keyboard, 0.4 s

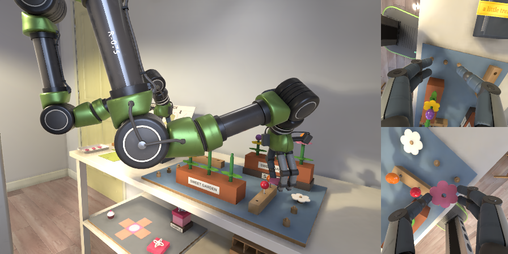R 249 233 558, 9 100 1, 8 0 -100, 46, tips 0 -32 145, 12 32 146, -12 31 147. L -117 189 881, -7 100 4, 51 0 86, 47, tips 0 33 145, 12 -31 147, -12 -32 147. Camera 1114, 0 16 99, 100 -3 0

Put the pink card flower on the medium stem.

R> a45 r38 w62 q8 x15
